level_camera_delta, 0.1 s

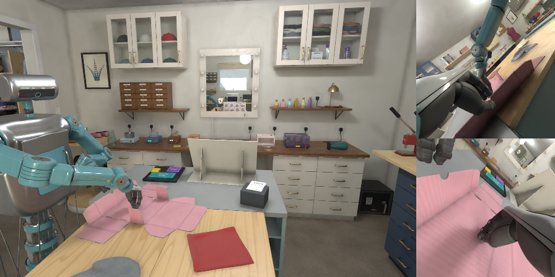R -358 569 1031, 1 100 1, 34 -1 94, 0, tips 14 49 122, 22 46 124, 6 50 124. L -520 506 1089, 46 84 -30, -69 55 47, 12, tips 15 -33 124, 21 -60 125, 4 -60 125. Base. Camera 585, 0 22 97, 100 1 0

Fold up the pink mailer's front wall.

R503498508500511501516t501477502i500525503m499522502 L501500500500500500501t500500500i500500500m500500500 B500500500
